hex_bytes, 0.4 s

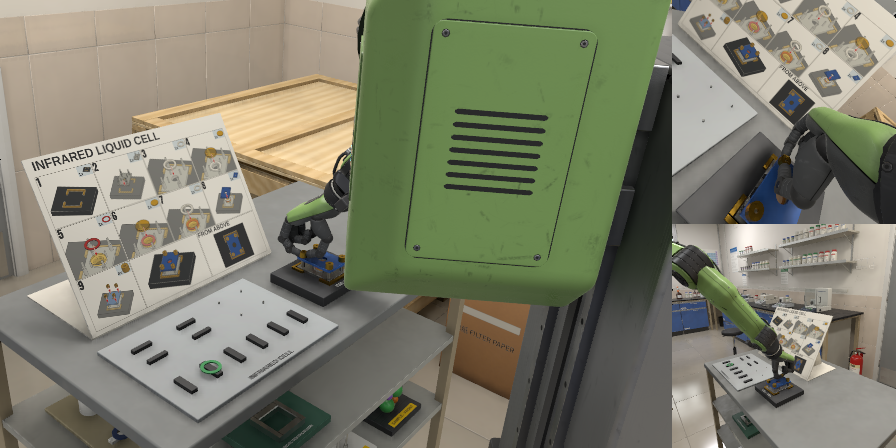R -19 613 1150, 1 100 -1, -90 1 43, 3, tips 16 34 107, 20 58 109, 7 45 69, -10 41 62. Base. Camera 658, 3 42 91, 100 -7 0

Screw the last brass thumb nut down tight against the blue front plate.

800800800800800800ED77FB79481C7E988A81F800800800800800800800800800
